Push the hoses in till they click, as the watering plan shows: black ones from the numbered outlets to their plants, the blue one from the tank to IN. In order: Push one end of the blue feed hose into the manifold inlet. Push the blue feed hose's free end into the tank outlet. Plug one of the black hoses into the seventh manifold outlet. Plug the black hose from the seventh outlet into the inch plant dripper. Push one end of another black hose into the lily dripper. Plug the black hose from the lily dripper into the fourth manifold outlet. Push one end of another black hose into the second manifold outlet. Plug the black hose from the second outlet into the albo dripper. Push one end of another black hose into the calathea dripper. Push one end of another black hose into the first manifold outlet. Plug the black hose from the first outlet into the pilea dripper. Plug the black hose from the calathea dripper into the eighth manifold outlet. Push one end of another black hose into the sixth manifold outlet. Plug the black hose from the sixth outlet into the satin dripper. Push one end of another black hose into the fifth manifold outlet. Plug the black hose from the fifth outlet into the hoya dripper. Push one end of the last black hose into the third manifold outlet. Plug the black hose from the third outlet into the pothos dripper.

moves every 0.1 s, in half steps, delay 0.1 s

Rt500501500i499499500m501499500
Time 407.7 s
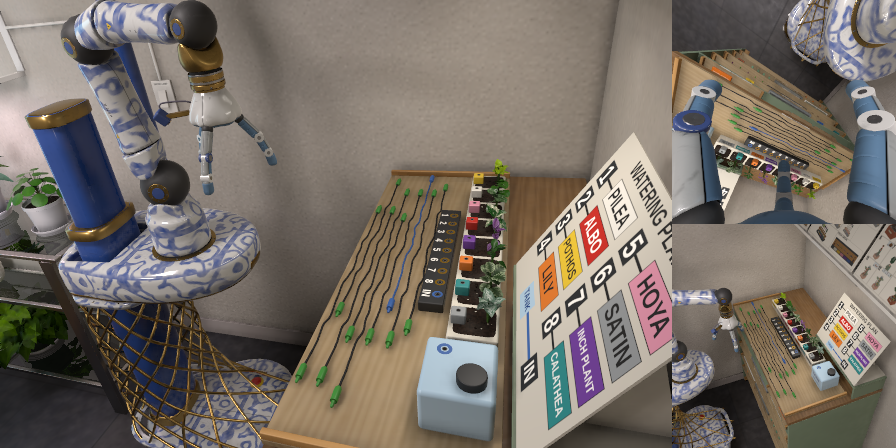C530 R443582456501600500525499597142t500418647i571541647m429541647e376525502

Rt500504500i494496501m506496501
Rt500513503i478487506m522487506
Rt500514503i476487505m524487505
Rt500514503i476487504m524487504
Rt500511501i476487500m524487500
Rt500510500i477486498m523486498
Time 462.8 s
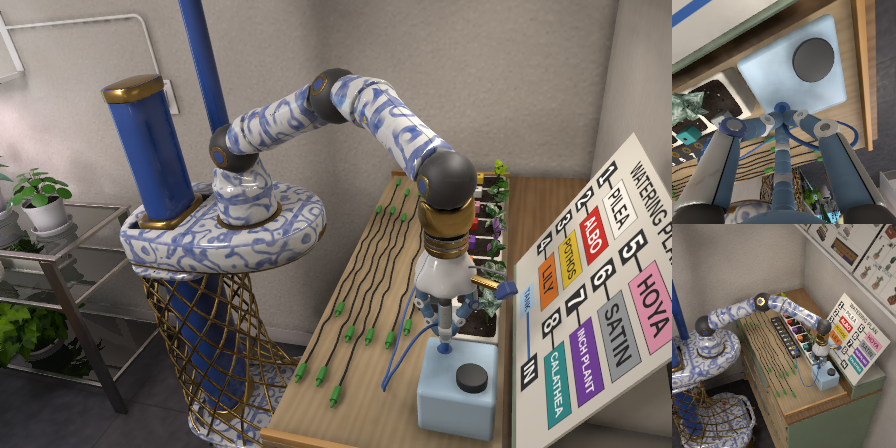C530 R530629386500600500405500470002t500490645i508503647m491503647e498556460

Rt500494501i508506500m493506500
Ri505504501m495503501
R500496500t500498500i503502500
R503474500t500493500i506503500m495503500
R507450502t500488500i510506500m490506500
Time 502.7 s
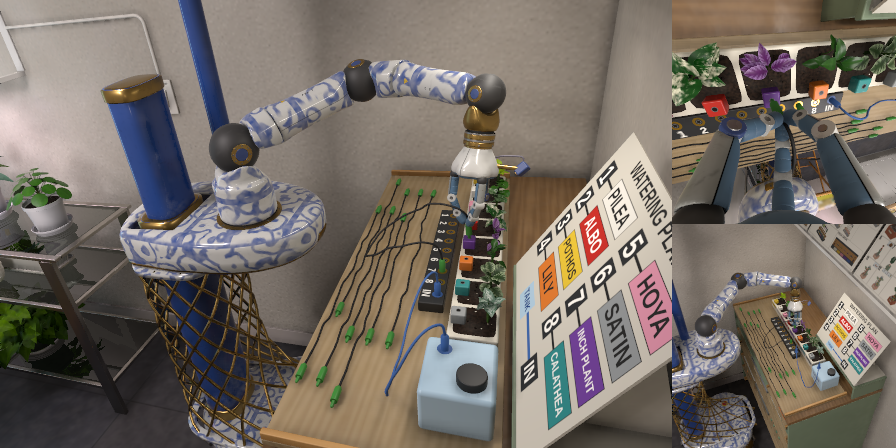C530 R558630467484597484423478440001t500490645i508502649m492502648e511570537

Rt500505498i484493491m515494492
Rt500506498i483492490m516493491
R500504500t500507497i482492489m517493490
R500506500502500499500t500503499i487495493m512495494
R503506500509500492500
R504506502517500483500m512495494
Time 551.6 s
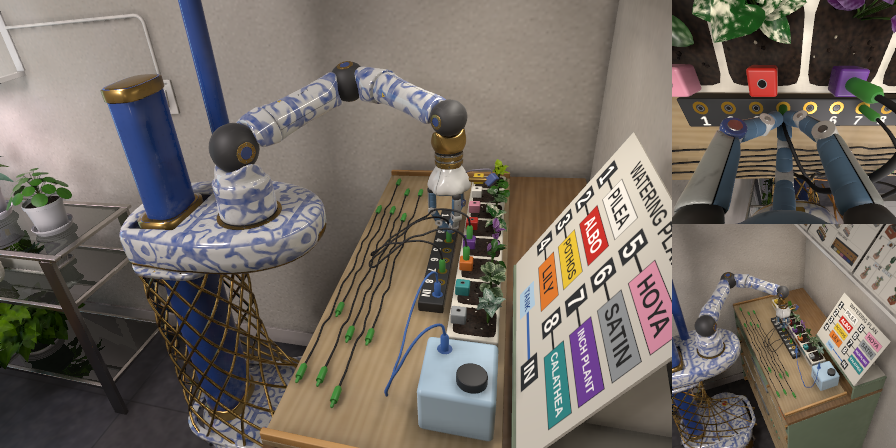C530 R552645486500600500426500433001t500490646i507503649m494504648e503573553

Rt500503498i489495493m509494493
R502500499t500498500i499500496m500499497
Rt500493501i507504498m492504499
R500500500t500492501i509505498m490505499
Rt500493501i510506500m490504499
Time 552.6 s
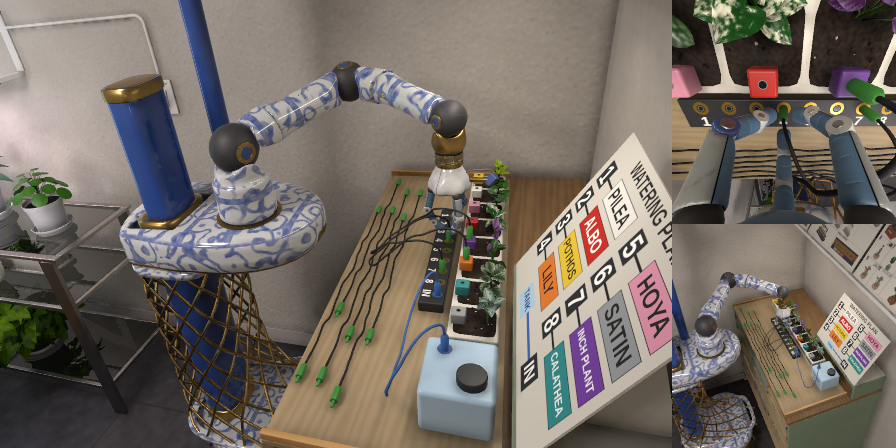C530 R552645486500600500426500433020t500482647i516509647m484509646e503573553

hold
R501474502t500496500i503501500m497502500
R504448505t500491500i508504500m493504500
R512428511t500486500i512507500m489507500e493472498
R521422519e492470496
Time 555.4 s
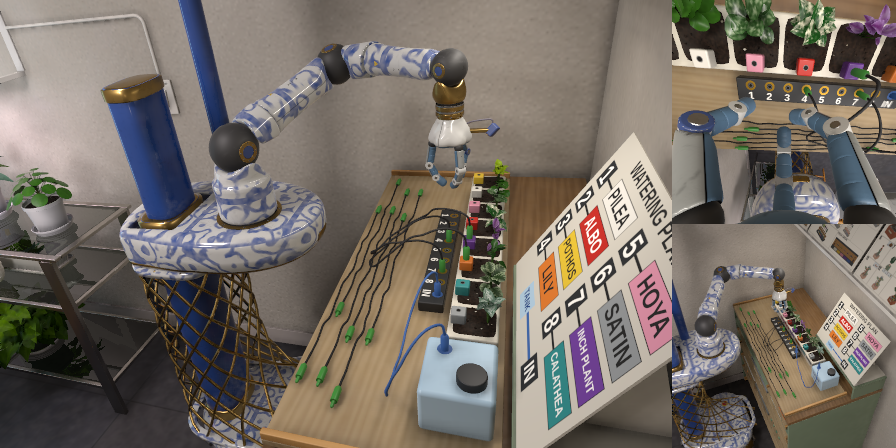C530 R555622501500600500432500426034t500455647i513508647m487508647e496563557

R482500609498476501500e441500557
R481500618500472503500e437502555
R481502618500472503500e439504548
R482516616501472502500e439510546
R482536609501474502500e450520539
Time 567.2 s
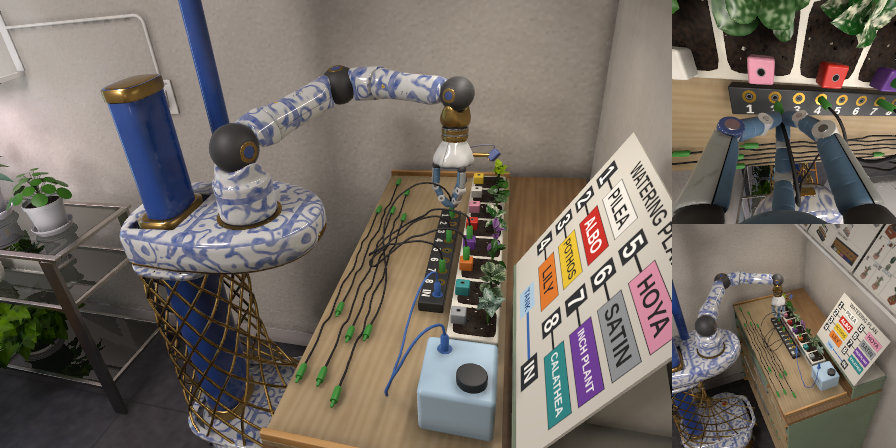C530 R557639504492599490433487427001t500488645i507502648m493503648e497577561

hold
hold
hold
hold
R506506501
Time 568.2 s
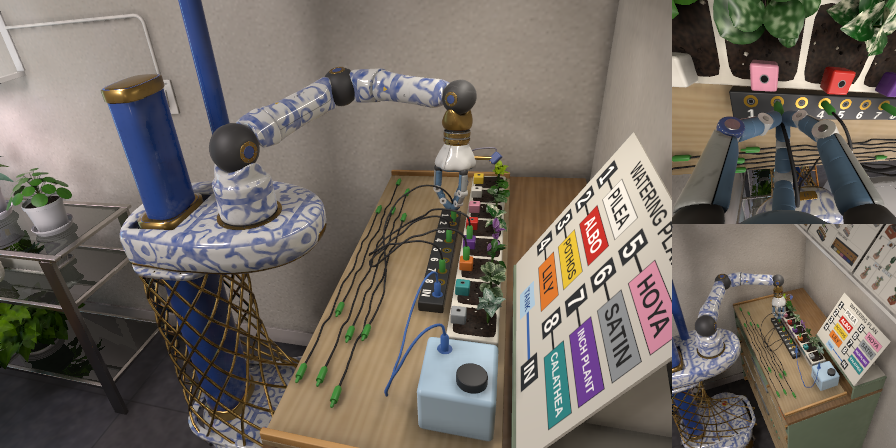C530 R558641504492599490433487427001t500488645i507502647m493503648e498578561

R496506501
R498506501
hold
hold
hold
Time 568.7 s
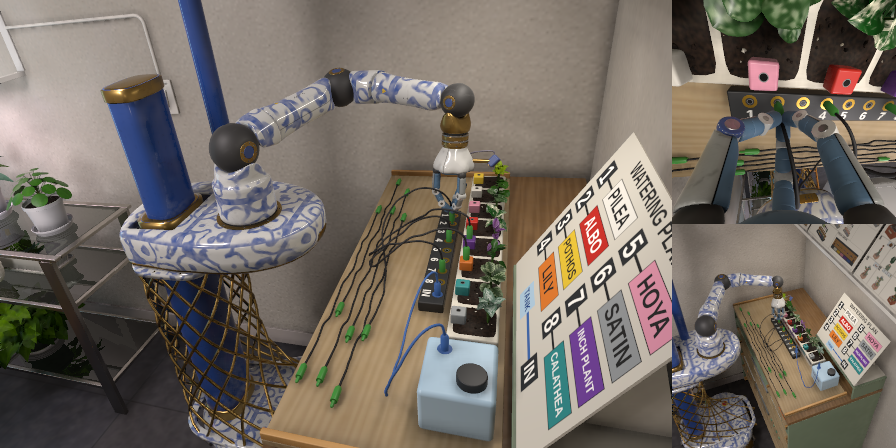C530 R557643505492599490433487427001t500488645i507502647m493503648e497578562

R500502500506498495500
R502504499511498491500
R503504500512500490500e500490497
R503506500512500490500
R503510500508500494500i490496495
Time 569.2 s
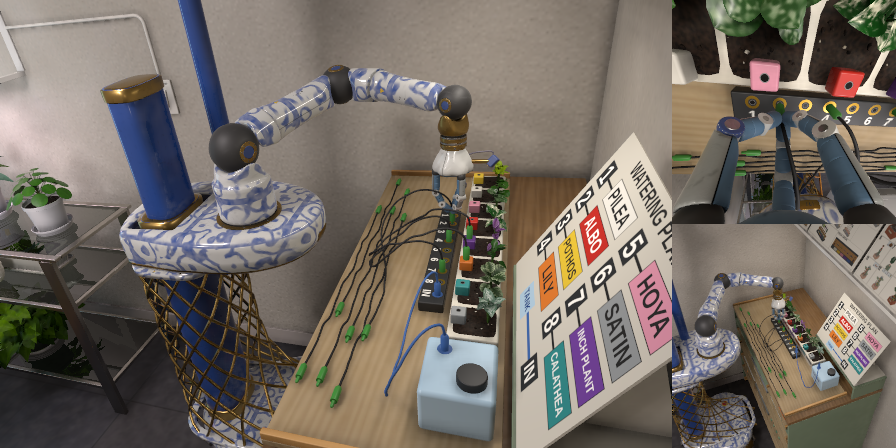C530 R558643505497600496433495426001t500488645i506502647m493503648e497576561

R502514499
R500518500
R501518502
R501520502
R501522502
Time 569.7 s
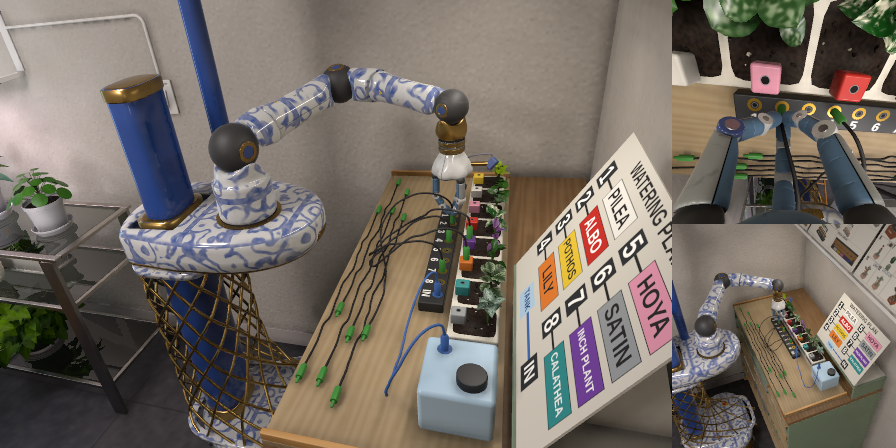C530 R558645505500600500433500426001t500488645i506502647m494503647e497576561

hold
hold
hold
R501514502
R501516502
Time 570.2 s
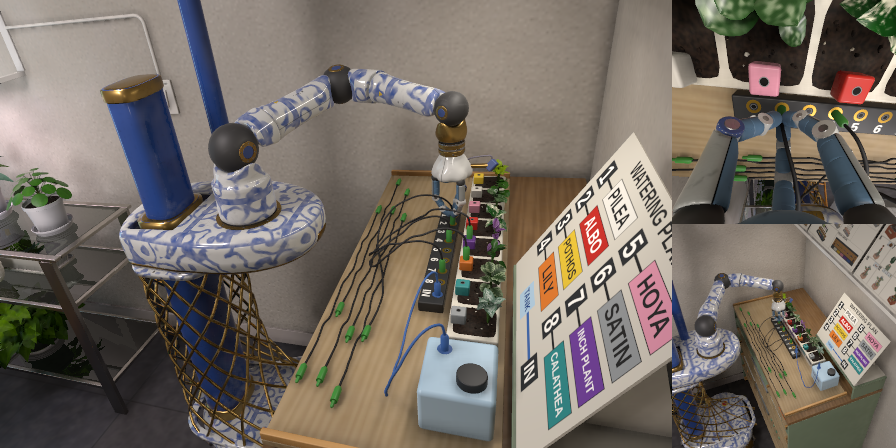C530 R558646505500600500433500426001t500488645i506502647m494503647e497576561

hold
hold
R503508503
R503500503
R503496503e500502500
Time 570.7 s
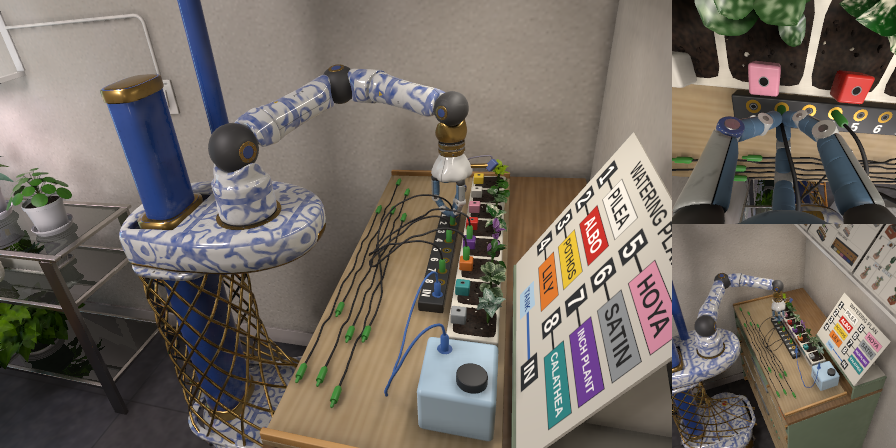C530 R558646505500600500433500426001t500488645i506502647m494503647e497576561

R501492502e500500500
R501492502e500498500
Re500498500
hold
hold
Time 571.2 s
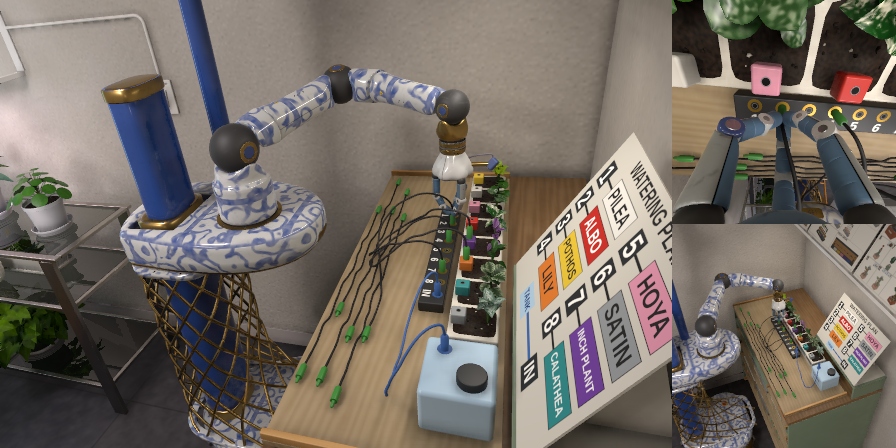C530 R558645505500600500433500426001t500489645i506502648m493503648e497576561

R500498500i491496495m509495495
R500500500t500499500i497499496m503499496
Rt500495501i505504498m495503498
Rt500494502i509506499m492506499
Rt500494501i510507500m491505499
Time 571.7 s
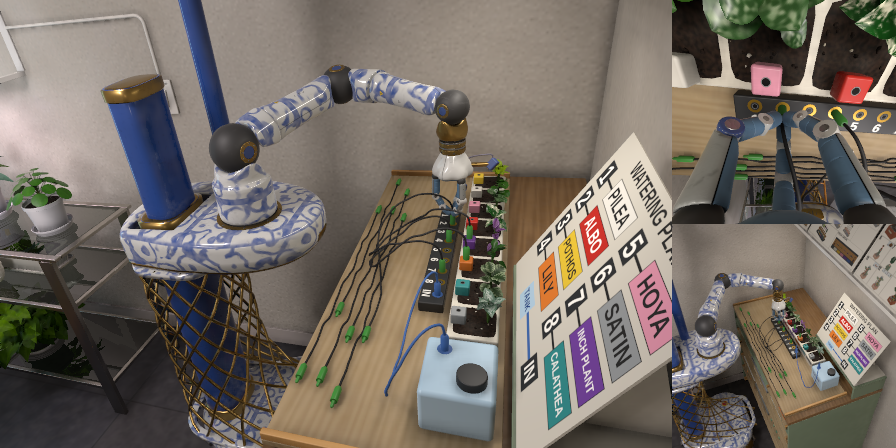C530 R558645505500600500433500426003t500488645i507503646m492504647e497576561

Rt500497501i507504501m493504501
R500496500t500498500m497502500
R500474503t500494500i506503500m494503500
R501450504t500488500i510506500m490506500
R510432512t500487500i511507500m489506500e496472495
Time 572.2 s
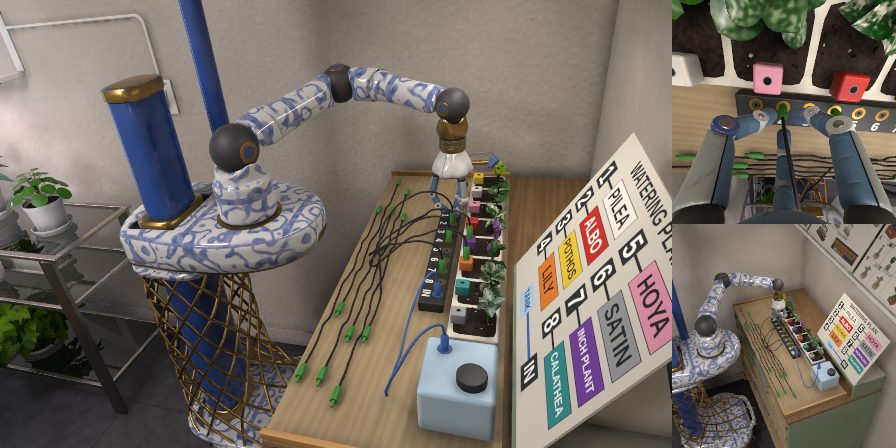C530 R558643505500600500433500426021t500481646i516509646m484509646e497575561

R519422520e498474494
R519426520t500496500
R512436514
R505462506
hold
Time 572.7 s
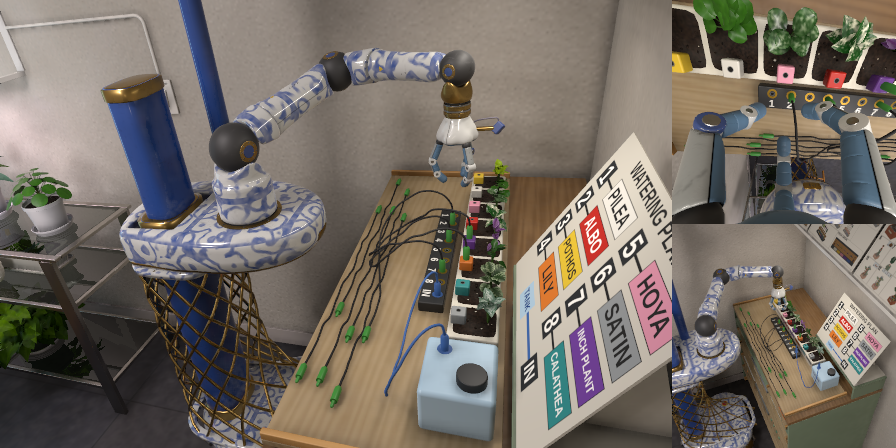C530 R562624509500600500433500426046t500468647i527516647m473515646e496567559

hold
hold
R500500500
hold
Rt500487500i495497502m506497502
hold
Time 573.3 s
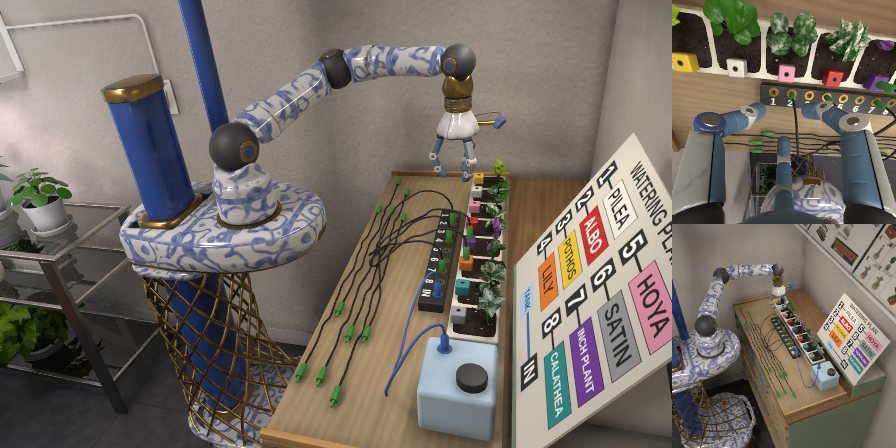C530 R562623510500600500433500426047t500468647i527516647m473515646e496566559

Ri494497502
Ri492495500m508496500
Ri491495499m509495499
Ri492495498m508495498
hold
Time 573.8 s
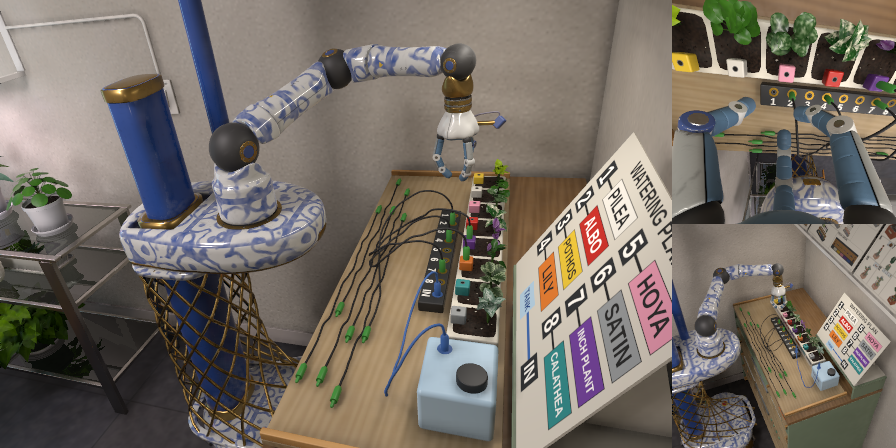C530 R562623510500600500433500426040t500455647i517510648m483510648e496566559

hold
hold
hold
R494480492502492499500
R486460483500480500500
R480456473501466502500e497476490
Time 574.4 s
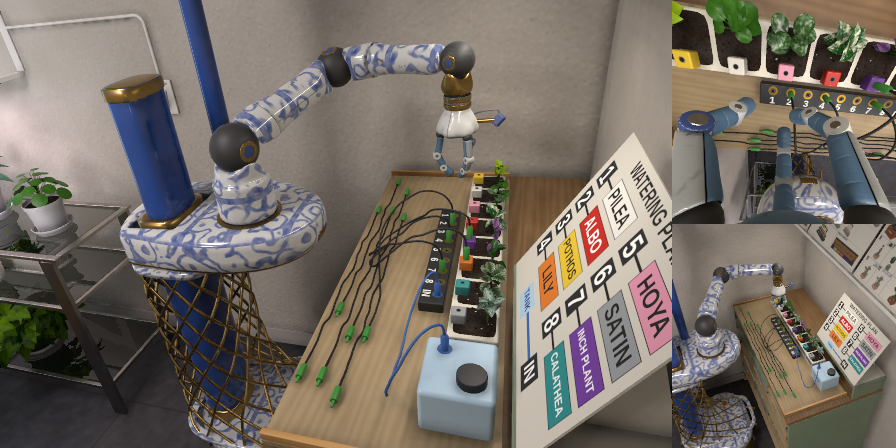C530 R561620509500600500436500423034t500455647i514508647m487508646e496565559

R475466464501454502500
R469480453500444503500
R461490447500436503500
R458496444498432501500e496470485
R458500444498432501500e496472483
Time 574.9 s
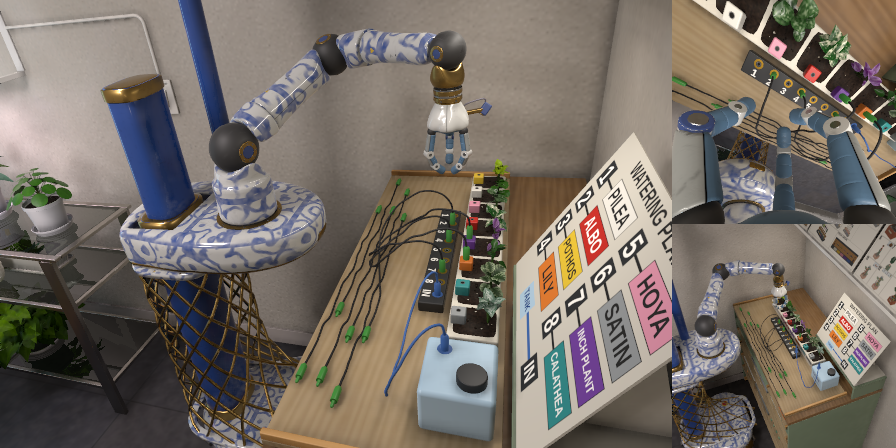C530 R553614497500600501480501402034t500455647i514508647m487507646e494556555

R460500445500432503500e498470478
R460500445500432503500e497468474
R460498442500430503500e497466471
R458498444500432503500e497466469
R460500445498432501500e494464468
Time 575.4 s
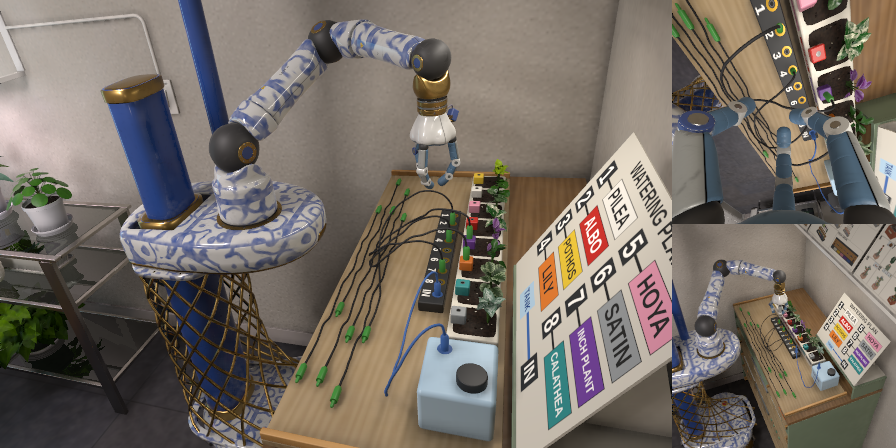C530 R542614482500600502542501409034t500455647i514508647m487507646e493548549

R458500444498430501500e493462464
R458498444500430503500e492462460
R460500442500430503500e493464457
R461500444498432501500e490464456
R460500445500432500500e488464455
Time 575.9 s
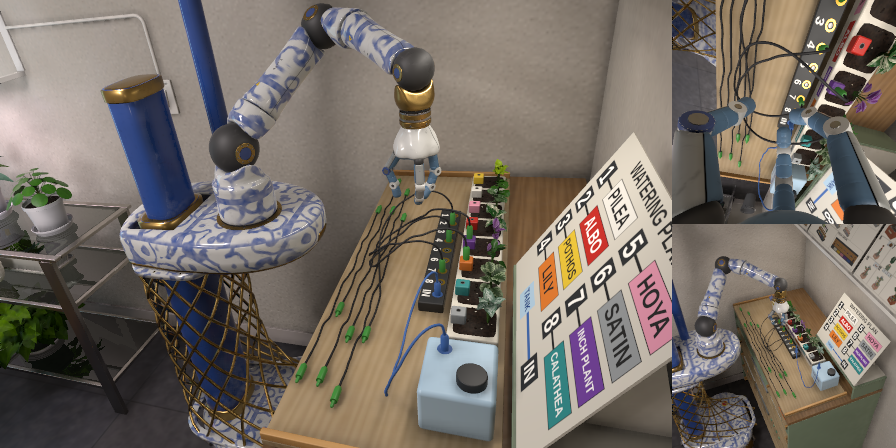C530 R532614467500600501588501453034t500455647i514508647m487507646e492537538

R460498445501432502500
R460500445500432503500
R460500445498430501500e483468449
R460500445500430500500e483472449
R460504445500432500500e485476448
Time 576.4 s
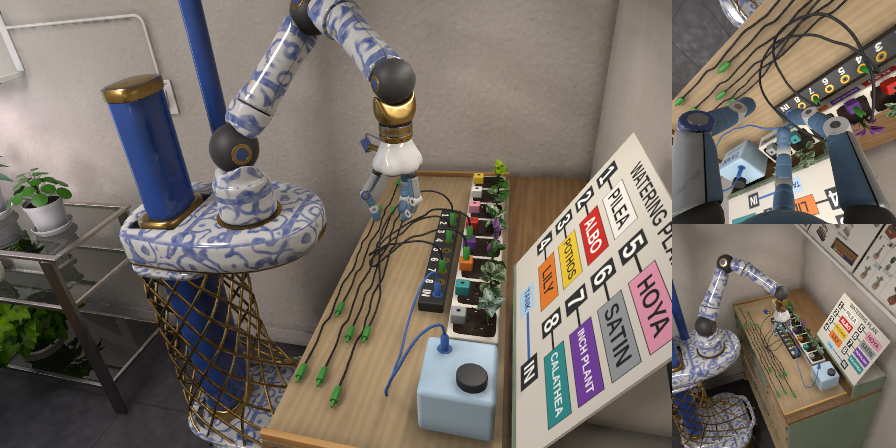C530 R521614453500600502599500516034t500455647i514508647m487507646e488528524

R460516445498432501500e488480445
R460542445498432501500e498490442
R458570444500432500500e510504434
R461590447500434500500e521516428
R462596451500438500500e525522427
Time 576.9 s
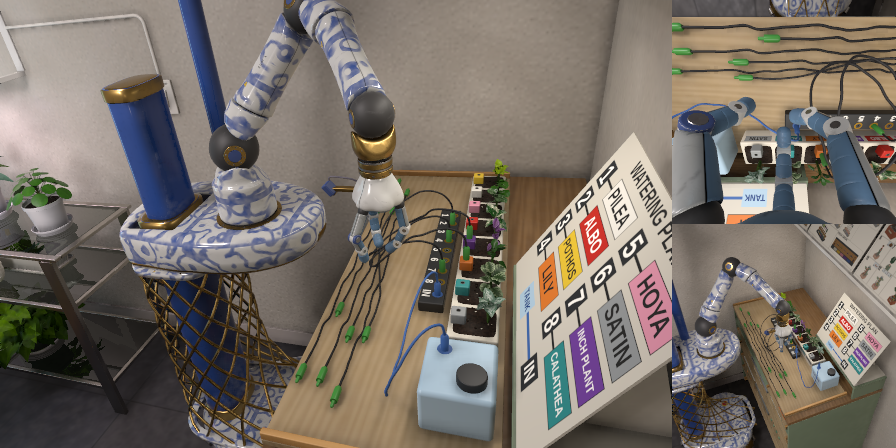C530 R510625438501600502570498571034t500455647i514508647m487507646e487524508

R465590459500446500500e522524432
R471576465500454500500e517524439
R478558471497464500500e510520453
R483544480497474500500e507516465
R491524489499486498500
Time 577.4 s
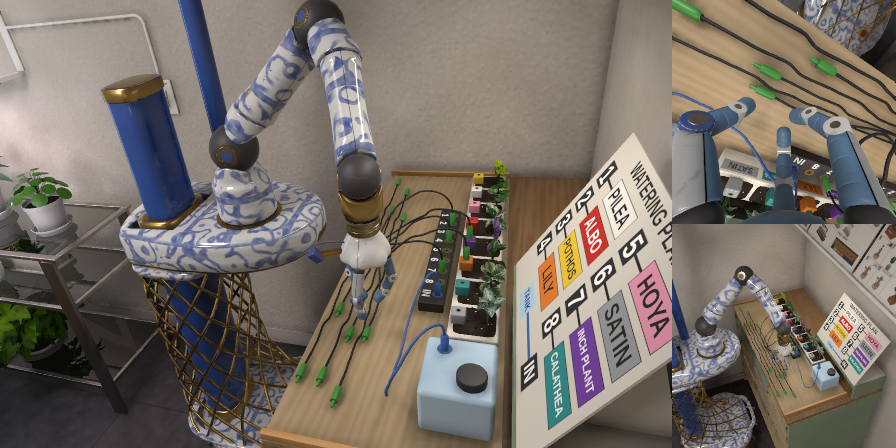C530 R503645428500600502533498594034t500455647i514508647m487507646e492531490

hold
hold
hold
R497516497500502500500
R496530495501504502500
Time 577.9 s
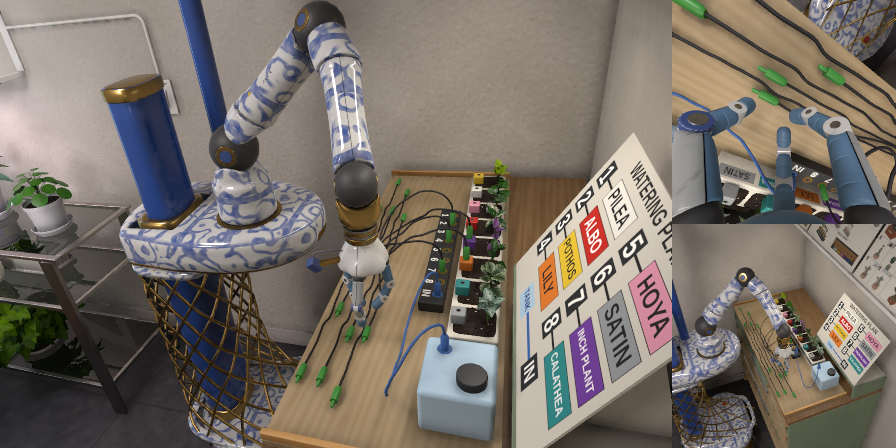C530 R502647427501600501530498595034t500455647i514508647m487507646e493531488

R498534494501506502500e501512473
R497530497
R499524498
R500518500e498504486
R501510502
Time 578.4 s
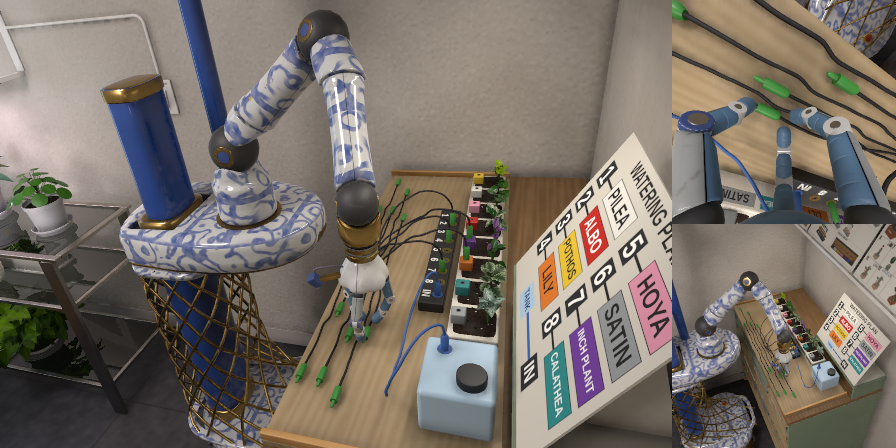C530 R502655426500600502533498595034t500455647i514508647m487507646e494535482

R500502500
hold
hold
hold
R500502500
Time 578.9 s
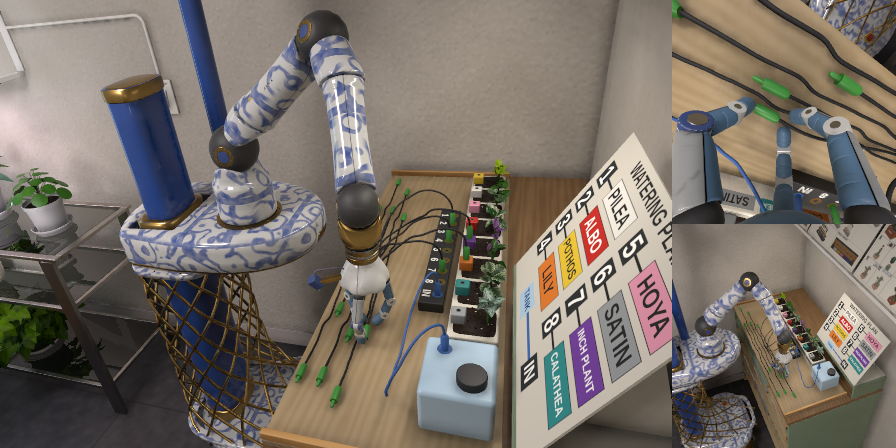C530 R502656426500600502533498594035t500455647i514508647m487507646e494535481

Rt500501500
R500502500
hold
Rt500502500
hold
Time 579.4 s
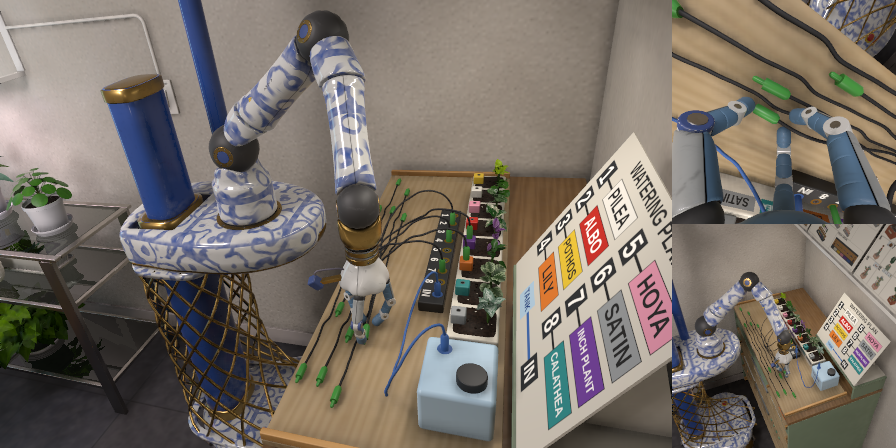C530 R502656426500600502533498594035t500455647i514508647m487507646e494535481

Ri496498500m504498500
Rt500502500
Ri496498500m504498500
Rt500501500i497498500
Rt500500499
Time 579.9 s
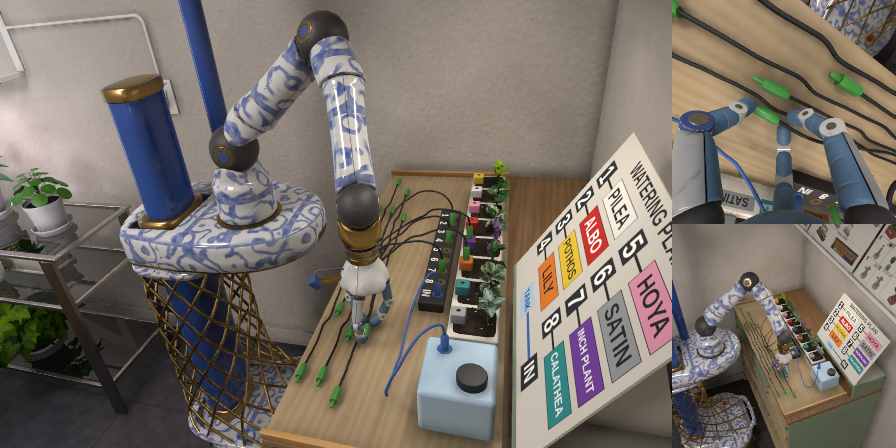C530 R502656426500600502533498594029t500456647i510506647m490506646e494535481

Rt500499499
Rt500498499
Rt500498500
R500502500t500498501
Rt500500501
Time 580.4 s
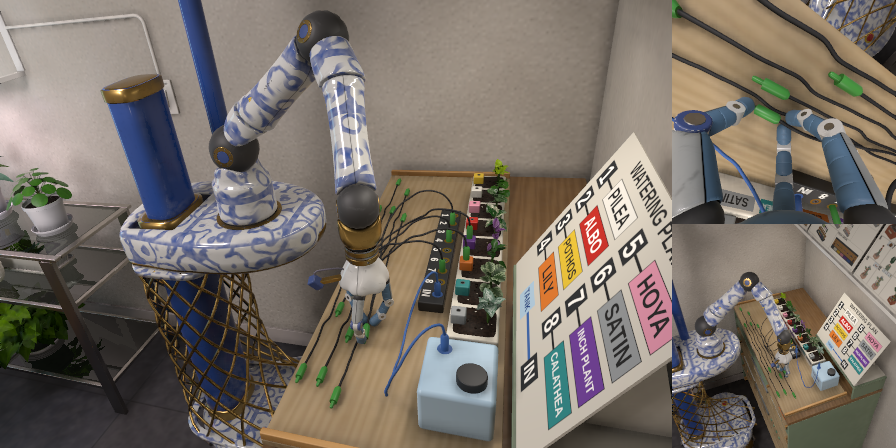C530 R502656426500600502533498594029t500454646i510505647m491505646e494535481

Rt500501501
Rt500503500
Rt500504500
R500500500497500500500t500504500
R501498502485500504500
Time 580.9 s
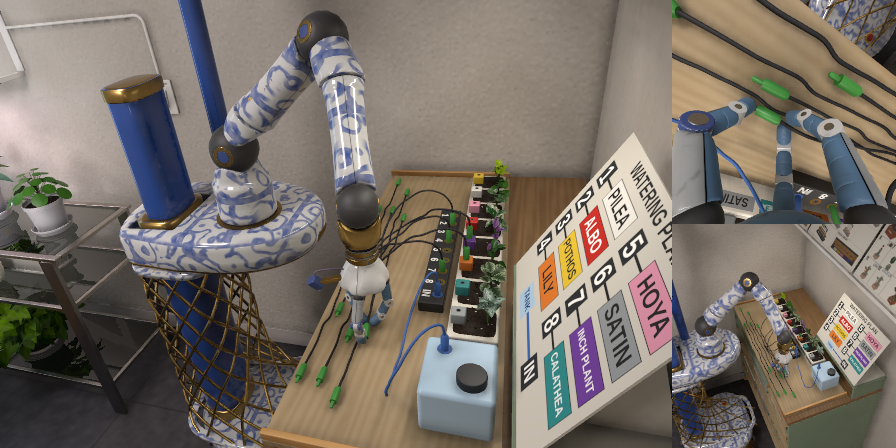C530 R502656426500600502533498594027t500456647i509505647m491505646e494535481

R504494505472500510500t500501500
R504490507463500512500t500498500
R505490509462500511500t500497500
R504490507463500512500
R504490507462500514500
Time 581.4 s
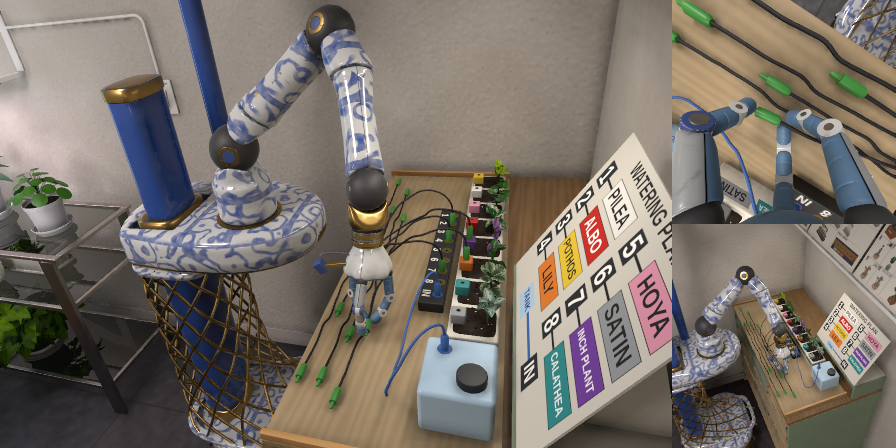C530 R502655427492597476532526591027t500456647i509505647m491505646e497534495

R505490506459500513500
R506490508461500512500
R505488509462500514500
R505488509462498514500e527604626
R506490508462498514500e517616621
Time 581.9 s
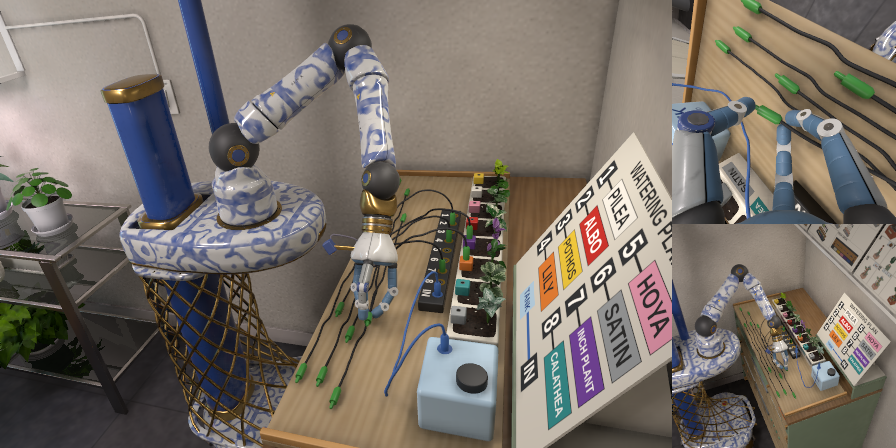C530 R502652428480581445527558577028t500455647i509505647m491505646e506548523

R505490506465500511500e505616606
R503494503477500506500e498576564
hold
hold
R500500500
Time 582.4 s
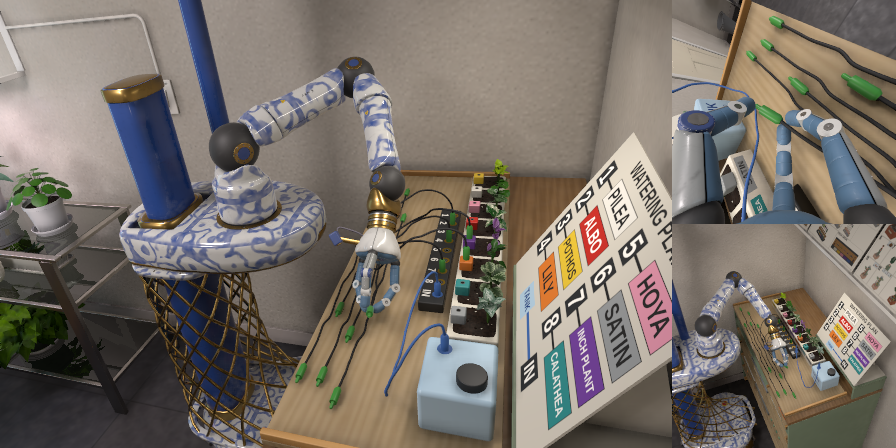C530 R502651428476567430522575563028t500455647i509505647m491505646e507569544

hold
hold
hold
R500500500503492510500
R500500500505484519500
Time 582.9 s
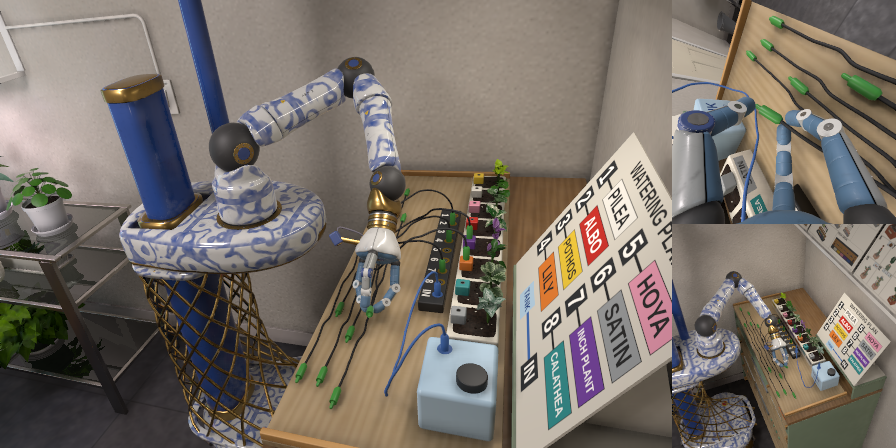C530 R503651429476567430521575563028t500455647i509505647m491505646e507569544

R502500499508480522500
R502500499507480520500
R500500500505488512500
hold
hold
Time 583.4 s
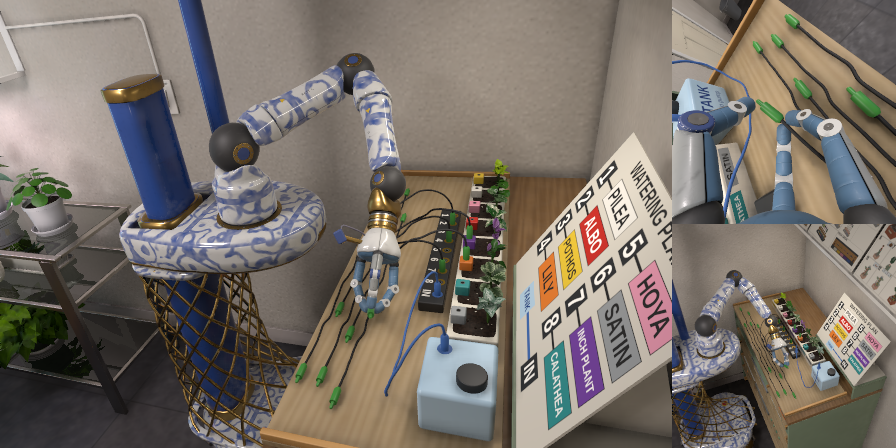C530 R503651429476567430500573569028t500455647i509505647m491505646e507567543

R500500500500500500500
Rt500510500i498499499m502499500
Rt500504502
Rt500504502
Rt500504503
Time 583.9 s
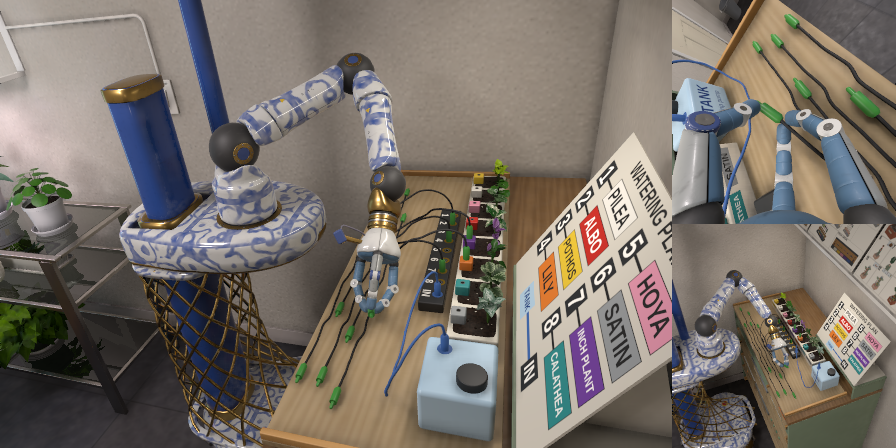C530 R503651429476567430500573569023t500461648i509505647m492505647e507567543

hold
Rt500505502
Rt500507501
Rt500509500
Rt500510499
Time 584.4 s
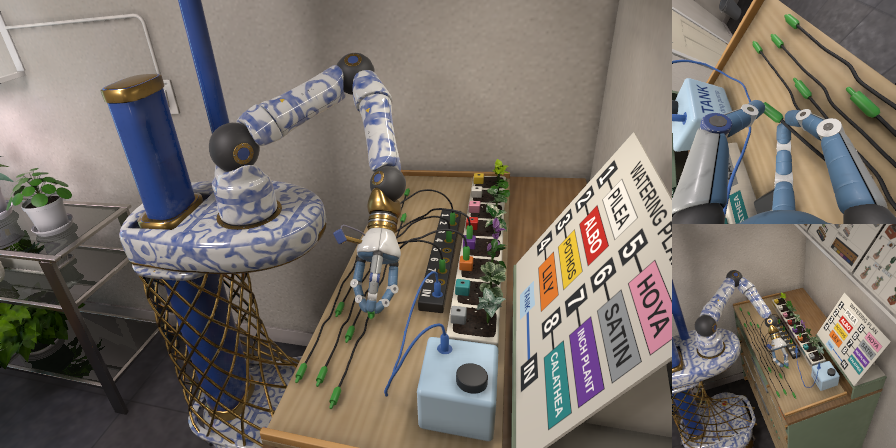C530 R503651429476567430500573569019t500467651i509505647m492505647e507567543

Rt500511499
Rt500510498
Rt500510498
Rt500511497
Rt500507498i498499500m502499500
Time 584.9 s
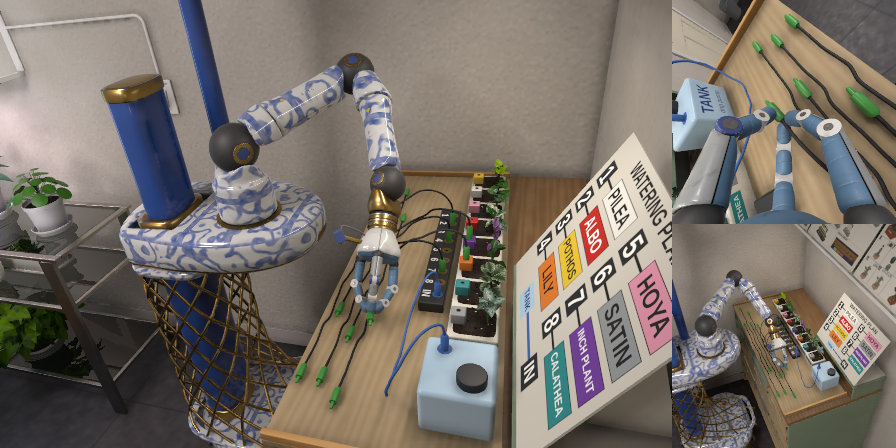C530 R503651429476567430500573569008t500482649i509505647m492505647e507567543

R500488500i495497500m505497500
R500476500t500501499
R500464500502500499500i493496499m506496499
R498456501506500498500i492496498m503499498
R498462501512500493500t500508497i488495493m512495493
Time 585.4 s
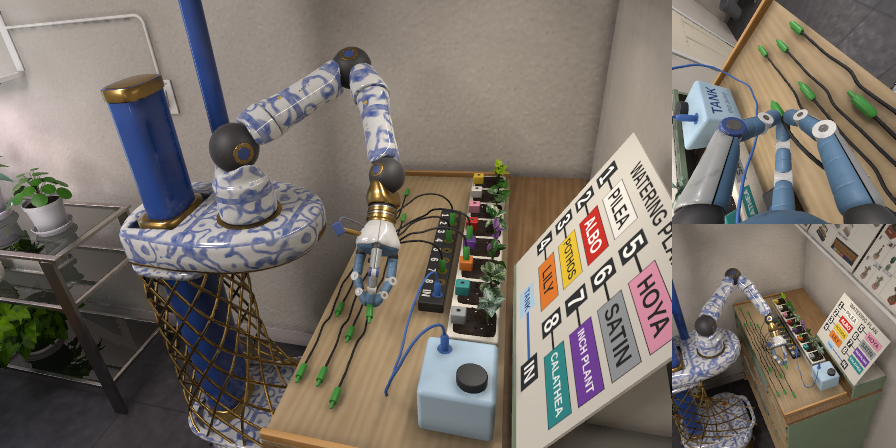C530 R503645429476568430500572570004t500487647i508503649m492503649e506563543

R497472503517498489500m512495493e475420464
R496478501523498486500e469412450
R497478503524498485500
R497480503524498485500
R498482504523496486500
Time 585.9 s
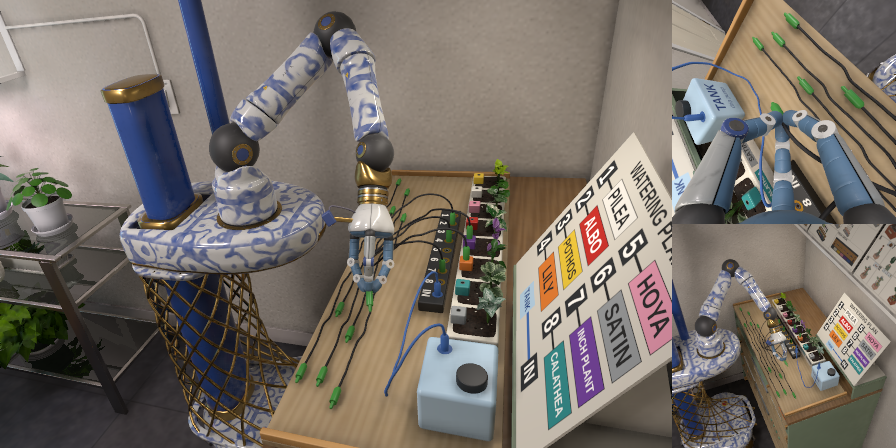C530 R503638430486581443507558581002t500490646i507503648m491503649e498542533

R498484504521498488500
R497486503518498490500
R500490500510498494500
R500496500
hold
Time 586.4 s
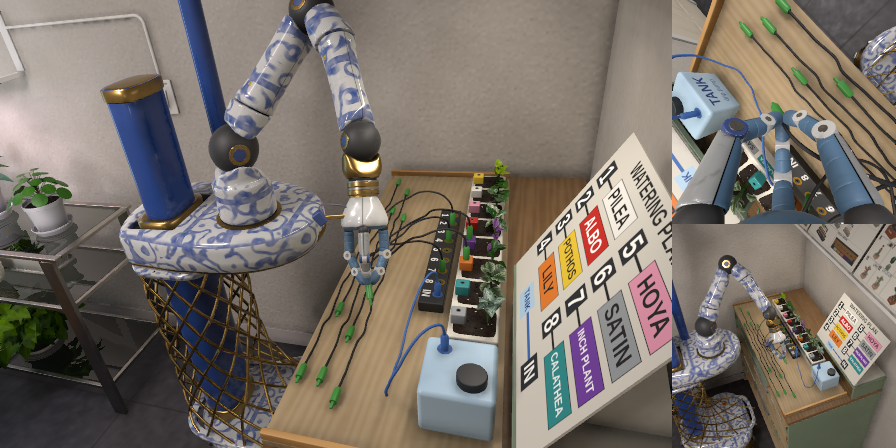C530 R503634431495589455509545589002t500490646i507503648m491503649e488527520

hold
hold
hold
hold
R501496502
R508478506503500500500
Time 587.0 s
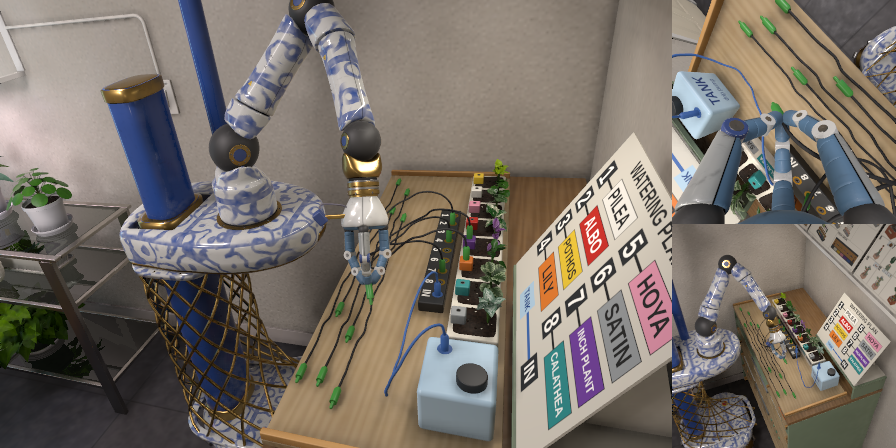C530 R503634431495589455509545589002t500490646i507503648m491503649e488527520

R515458511504498502500
R520438517505494503500
R526422522508494504500e469484531
R532410526509492505500e465484529
R540402532511490507500e464484522
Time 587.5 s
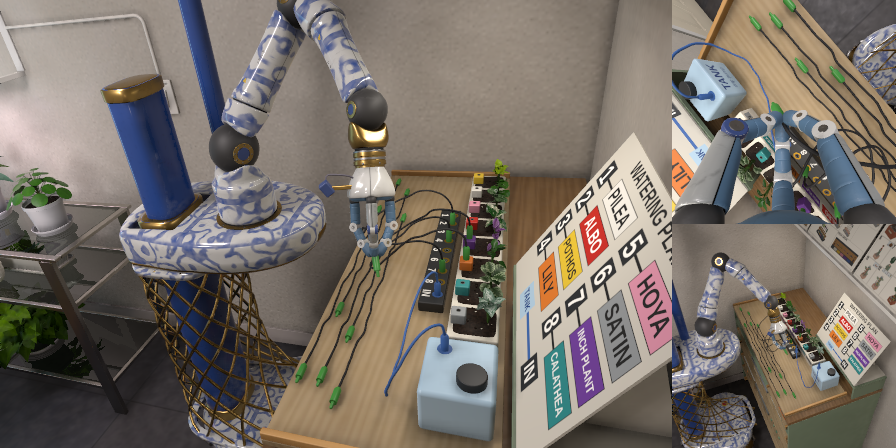C530 R508619435495591460505540591002t500490646i507503648m491503649e482523525

R553420545516488507500e476488509
R569444557520484509500e495494497
R582472567525480511500e513504487
R587492573526476509500e527512483
R590500576528476508500e534518482
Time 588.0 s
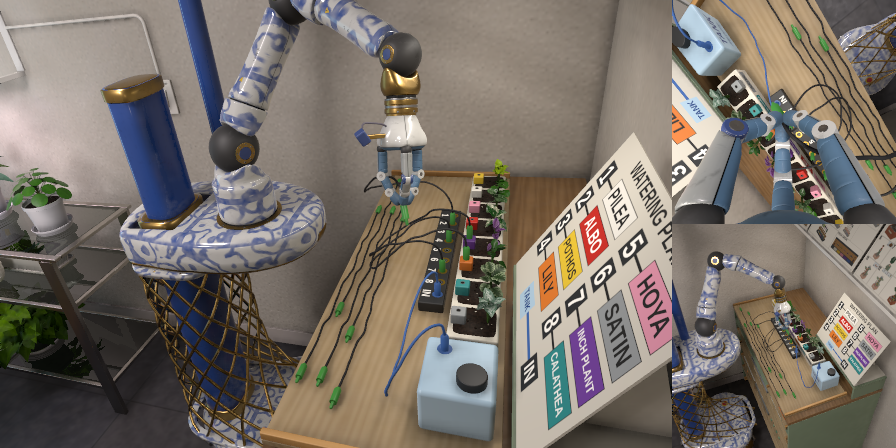C530 R525604450493596474488525596002t500490646i507503648m491503649e478521527

R592502577529476507500e540522480
R591504575529474504500e545526478
R591506575528474503500e546530477
R590512576530476501500e549536475
R584524573530476501500e552542475
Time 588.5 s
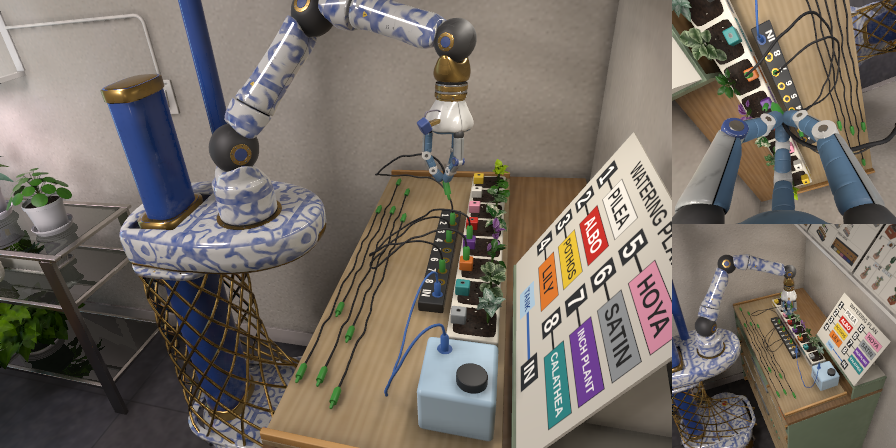C530 R549604471491600496465500594002t500490646i507503648m491503649e489528523

R570550562523480499500
R554576549517486499500
R533584540
R520576530506498498500
R511558525e513522515
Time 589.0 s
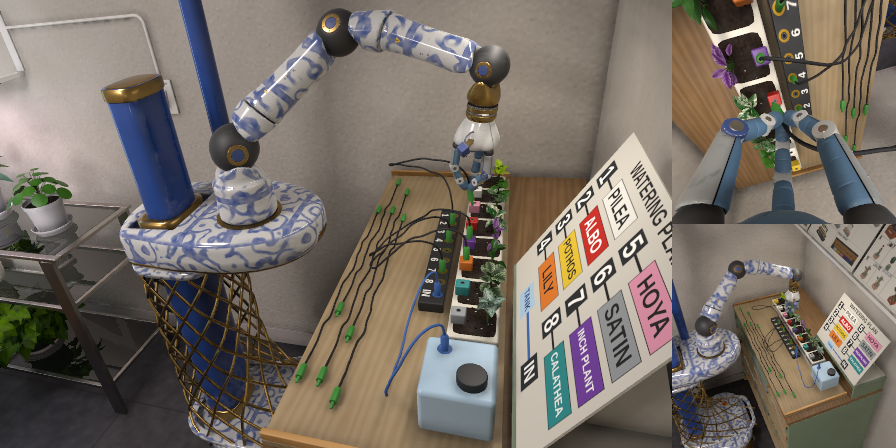C530 R563619486489599510453486587002t500490646i507503648m491503649e500539520

R508540519
R506520513
R501506504
hold
hold
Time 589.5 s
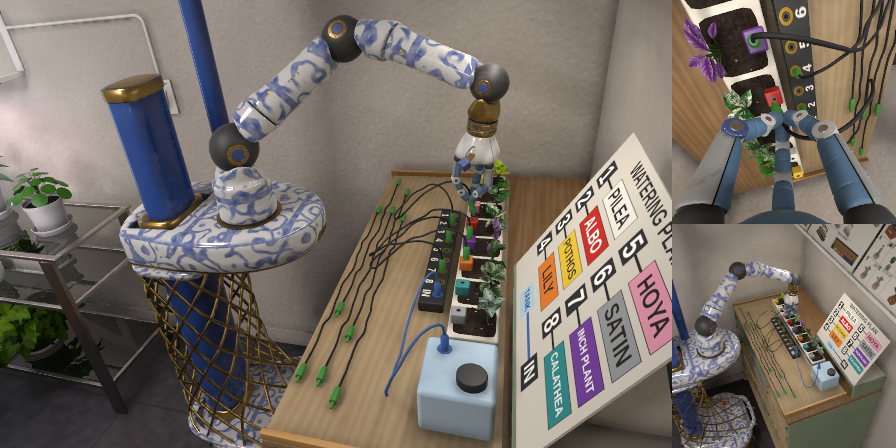C530 R565627489490599511453486587002t500490646i507503648m491503649e503543522

hold
hold
hold
hold
hold
